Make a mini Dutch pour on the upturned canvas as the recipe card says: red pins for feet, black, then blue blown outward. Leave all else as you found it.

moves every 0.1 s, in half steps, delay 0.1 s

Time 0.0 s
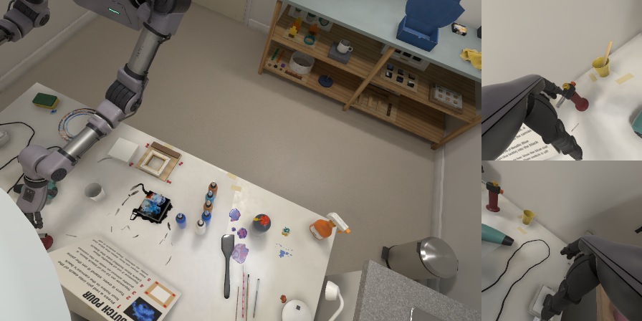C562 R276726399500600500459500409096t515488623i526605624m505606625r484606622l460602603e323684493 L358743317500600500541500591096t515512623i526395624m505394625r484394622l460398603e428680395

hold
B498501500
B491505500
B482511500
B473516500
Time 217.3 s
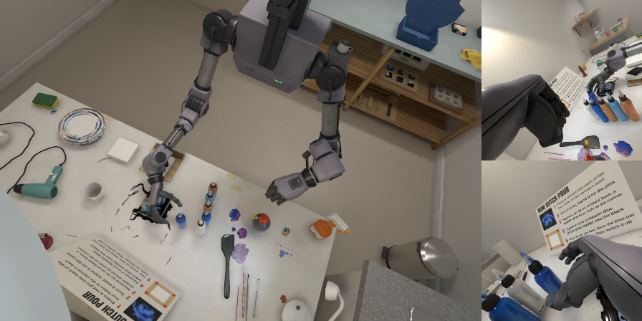C562 R468767320576538447443499418071t515504624i524590625m505590625r485589622l463589609e485736436 L554708324465593487587537532000t521456580i520453625m505456574r489460566l473462560e627731381

R536520476
R531516477
R521510484
R511504492
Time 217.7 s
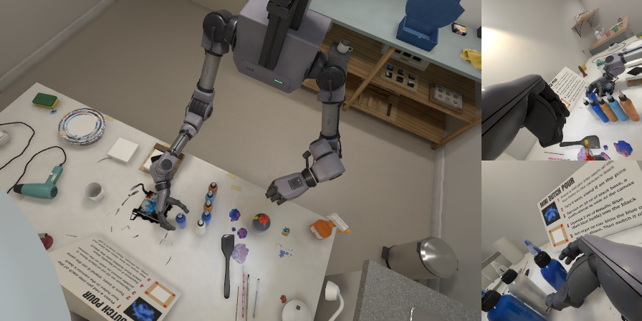C562 R475770316576537447443499418071t515504624i524590625m505590625r485589622l463589609e489735432 L554708324465593487587537532000t521456580i520453625m505456574r489460566l473462560e627731381

R505502498
hold
hold
hold
Rt500504500i500496500m500497500r500497500l501497500
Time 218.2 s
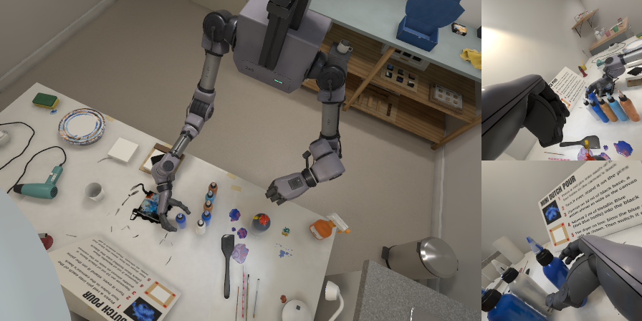C562 R475770315576538447443499418071t515504624i524590625m505590625r485589622l463589609e489735431 L554708324465593487587537532000t521456580i520453625m505456574r489460566l473462560e627730381

Rt500505500i500495500m500495500r500496500l501495500
Rt500505500i500495500m500495500r500496500l501495500
Rt500505500i500495500m500495500r500496500l501495500
Rt500505500i500495500m500495500r500495500l501494500
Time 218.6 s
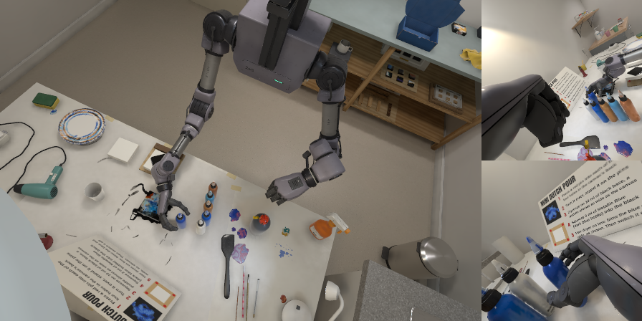C562 R475770315576538447443499418059t515510624i524583625m505584625r486585622l464583609e489735431 L554708324465593487587537532000t521456580i520453625m505456574r489460566l473462560e627730381

Rt500505500i500495500m500495500r500495500l501495500
Rt500504500i500495500m500495500r500495500l501495500
Rt500504500i500495500m500495500r500495500l501494500
Rt500504500i500495500m500495500r500495500l501495500
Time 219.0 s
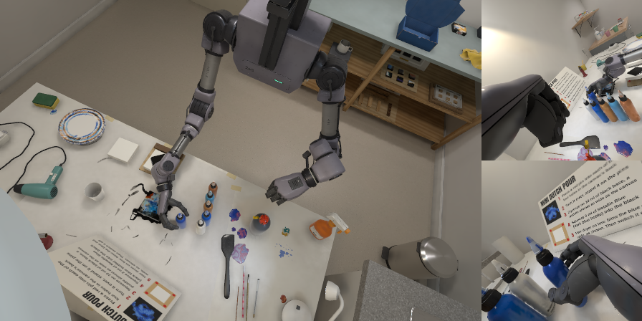C562 R475770315576538447443499418047t515515624i523577625m505577626r486578622l466575609e489735431 L554708324465593487587537532000t521456580i520453625m505456574r489460566l473462560e627730381

Rt500504500i500495500m500495500r500495500l501495500
Rt500504500i500495500m500495500r501494500l501495500
Rt500504500i500495500m500495500r501494500l501495500
Rt500504500i500495500m500495500r501494500l501495500
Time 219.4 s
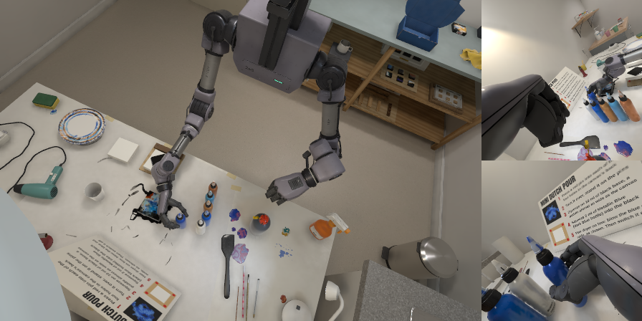C562 R475770315576538447443499418037t515519624i523571625m505571626r487571622l467569609e489735431 L554708324465593487587537532000t521456580i520453625m505456574r489460566l473462560e627730381

Rt500499500i500495500m500499500r501494500l501495500
Ri500495500r500499499l501495500
Rt500505499i500499499m500498499r500498499l500498500
Rt500511498i500499499m500497499
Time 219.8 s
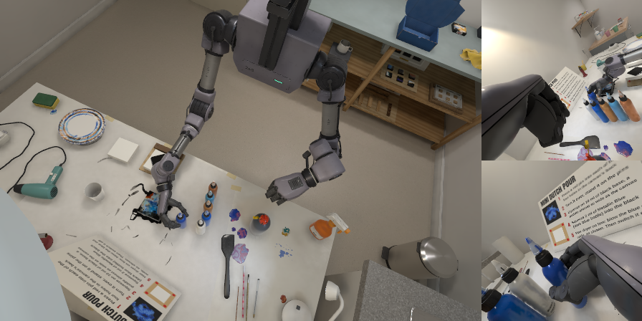C562 R475770315576538447443499418036t515518624i522567625m505570625r487568622l469563609e489735431 L554708324465593487587537532000t521456580i520453625m505456574r489460566l473462560e627730381

Rt500513498i500498499m500497499r500499500
Rt500511498
Rt500510499i500496499m500497499
hold
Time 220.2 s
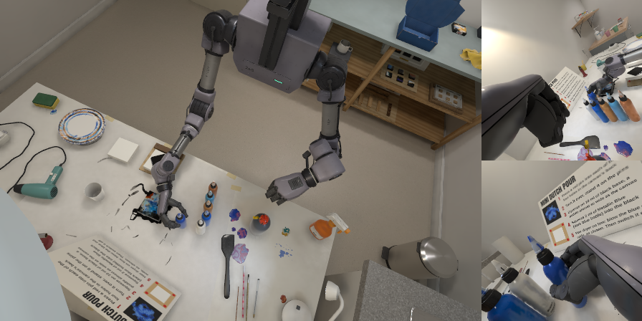C562 R475770315576538447443499418034t515520624i522568625m505569625r487569622l468564609e489735431 L554708324465593487587537532000t521456580i520453625m505456574r489460566l473462560e627730381

Rt500509499
hold
R500498500
R500494500
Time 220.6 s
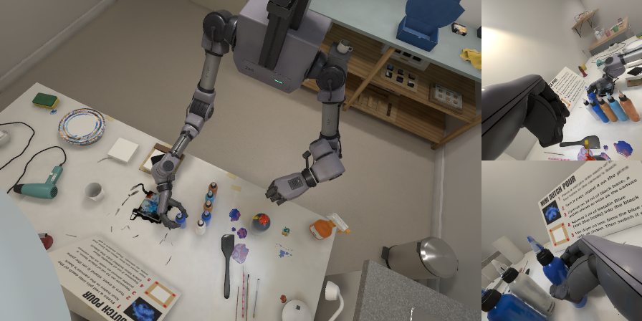C562 R475770315576538447443499418034t515520624i522568625m505569625r487569622l468564609e489735431 L554708324465593487587537532000t521456580i520453625m505456574r489460566l473462560e627730381

R500484500501500498500
R499470502
R497464514505504494500
R495466533509508487500
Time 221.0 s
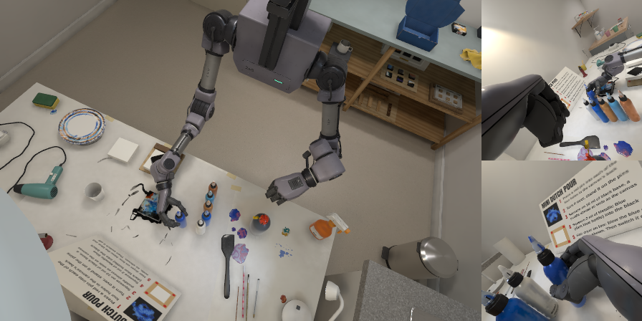C562 R475765317576537447442502418034t515520624i522567625m505569625r487569622l468564609e491736433 L554708324465593487587537532000t521456580i520453625m505456574r489460566l473462560e627730381

R493478555513514478500
R489490573519518471500
R490498584522522464500
R488500588523522462500
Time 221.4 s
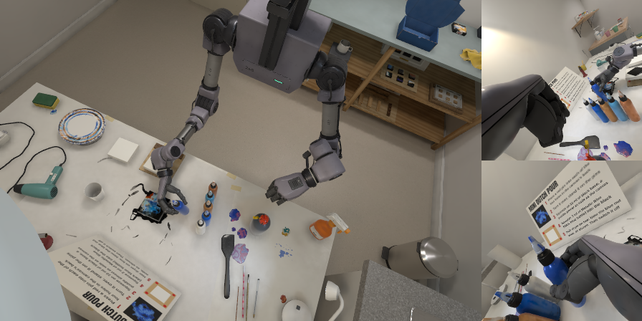C562 R473761331575529441435526429034t515520624i522567625m505569625r487569622l468564609e496742448 L554708324465593487587537532000t521456580i520453625m505456574r489460566l473462560e627730381

R488500588522522464500
R488500588522522464500
R488502588523522462500
R488502588525522463500
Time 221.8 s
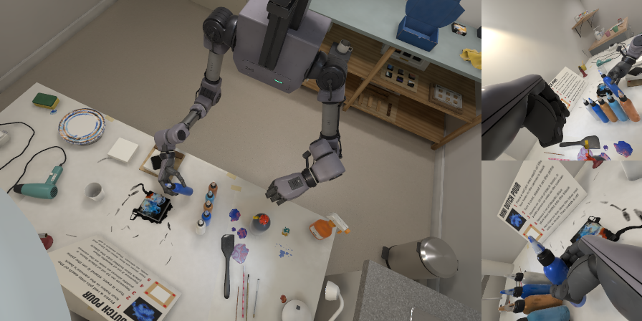C562 R470761350571519432435555447033t515520624i522567625m505570625r487569622l468564609e497744466 L554708324465593487587537532000t521456580i520453625m505456574r489460566l473462560e627730381

R490500589525522463500
R490500589523520462500
R488500588523522462500
R487500590523522462500t502510499i500497500m500496499
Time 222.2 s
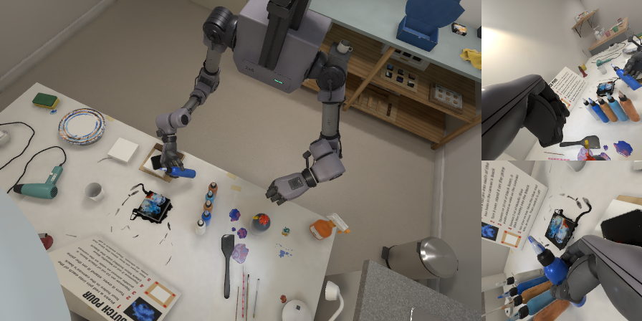C562 R468761370563514423446579470033t515520624i522567625m505570625r487569622l468564609e493742486 L554708324465593487587537532000t521456580i520453625m505456574r489460566l473462560e627730381

R489500586522520464500
R490500580521520466500
R492498567519516471500
R496498545511510481500
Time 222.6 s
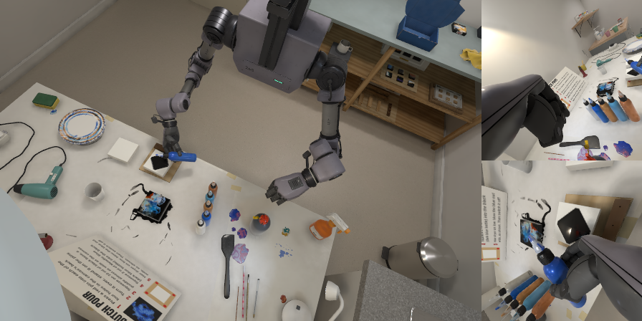C562 R465761387554512417465593491033t516521625i522568626m505570625r487569622l468564609e482733506 L554708324465593487587537532000t521456580i520453625m505456574r489460566l473462560e627730381

R497500523507506490500
R500500509503502495500
Rt500508498i500495499
hold
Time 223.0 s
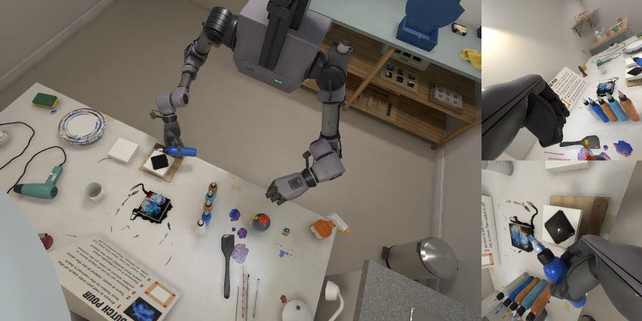C562 R465761390552512415470595494033t516521625i522568626m505570625r487569622l468564609e478729510 L554708324465593487587537532000t521456580i520453625m505456574r489460566l473462560e627730381

hold
R499500497501500494500
R499502497502500487500
R500502500504500478500
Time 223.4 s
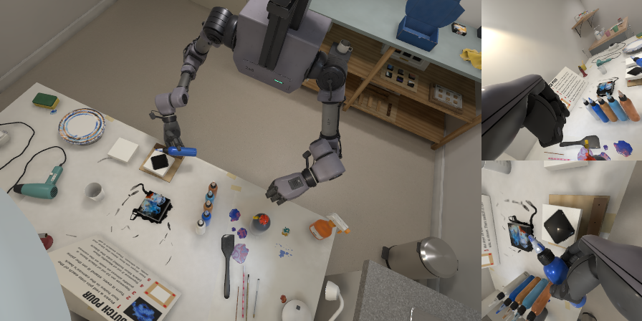C562 R465761390553510416474596495033t516520624i522568625m505570625r487569622l468564609e476729509 L554708324465593487587537532000t521456580i520453625m505456574r489460566l473462560e627730381

R501504498506500470500
R501504498507500463500
R502504496509500460500
R501504498509500460500
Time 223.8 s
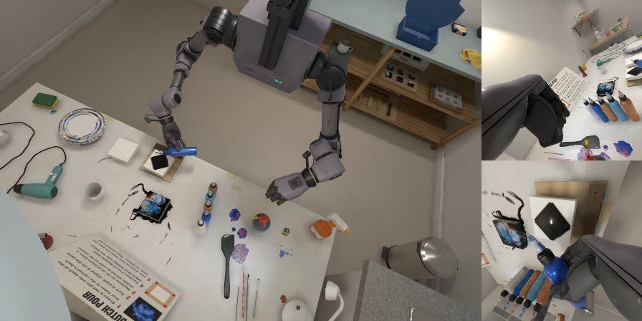C562 R466761389553500415501600500033t516520624i522568625m505570625r487569622l468564609e467725508 L554708324465593487587537532000t521456580i520453625m505456574r489460566l473462560e627731381

R501504498509498460500
R503506499509498460500
R502504496506500465500
R501502498505500476500
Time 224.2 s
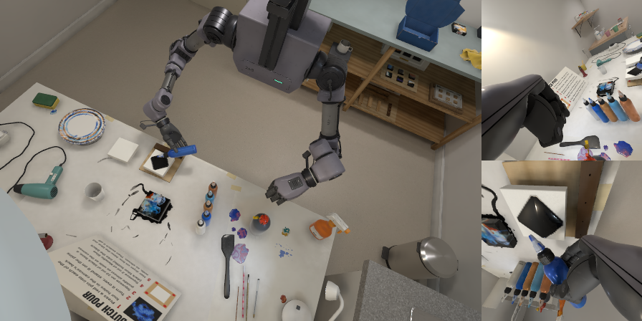C562 R466762389552489415530595505033t516520624i522568625m505570625r487569622l468564609e462724505 L554708324465593487587537532000t521456580i520453625m505456574r489460566l473462560e627731381

R500500500503498484500
R500500500
R500500500501500498500
hold
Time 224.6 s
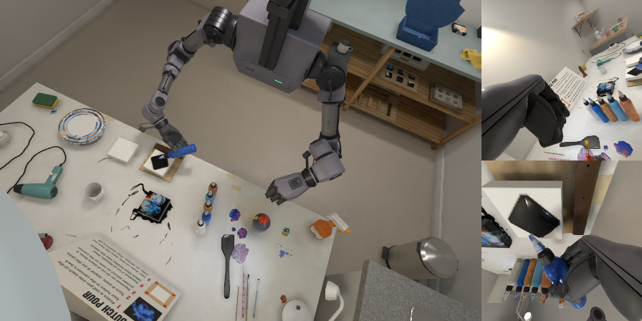C562 R466762389551486415537593507033t516520624i522568625m505570625r487569622l468564609e460724504 L554708324465593487587537532000t521456580i520453625m505456574r489460566l473462560e627731381

hold
Rt499511499m500495499
Rt500517497i499492498m500494498r500497499
Rt500518496m500493498
Rt500519495i499490497m500491497l500499500
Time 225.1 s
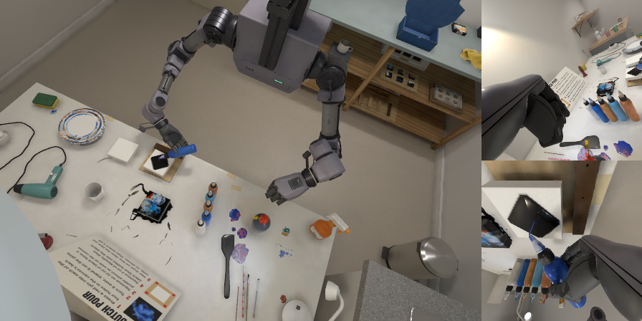C562 R466762389551486415537593507032t515521625i522568625m505570625r487569622l468564609e460724504 L554708324465593487587537532000t521456580i520453625m505456574r489460566l473462560e627730381

hold
Rl500499500
hold
hold
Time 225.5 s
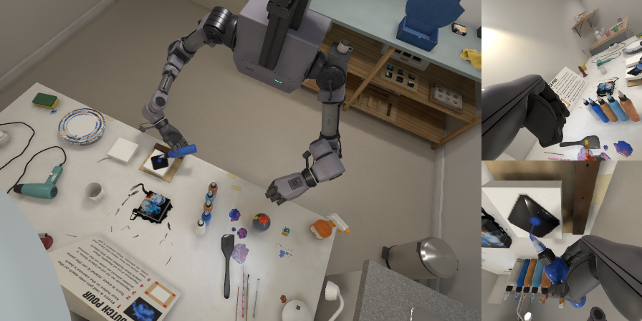C562 R466762389551486415537593507032t515521624i522567625m505569625r487569622l469563609e460724504 L554708324465593487587537532000t521456580i520453625m505456574r489460566l473462560e627730381

hold
hold
hold
hold
